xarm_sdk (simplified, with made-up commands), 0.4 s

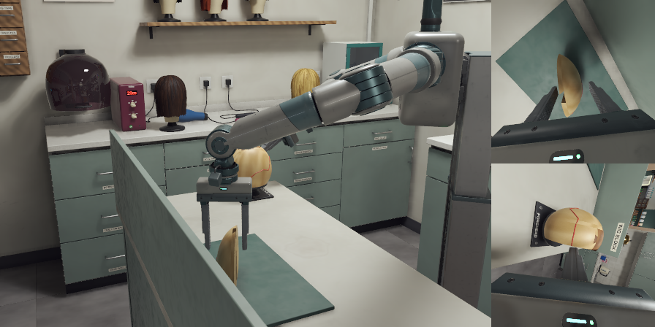R 637 17 153, 55 67 -50, 32 38 87, 0. L 496 743 116, 0 0 -100, 96 28 0, 79. Base. Camera 94 1742 635, 32 -91 -28, -94 -33 -1
right.set_servo_cartesian([636.7, 16.8, 153.1, 120.1, -0.3, 140.2])
right.set_gripper_position(0)
left.set_servo_cartesian([495.9, 743.1, 115.7, -179.7, 0.1, 106.5])
left.set_gripper_position(526)
base.move(0.0, 0.0, 0.0)

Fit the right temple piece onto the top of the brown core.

right.set_servo_cartesian([636.4, 16.6, 153.4, 120.0, -0.4, 140.2])
left.set_servo_cartesian([495.4, 743.5, 69.6, -180.0, 0.1, 106.5])
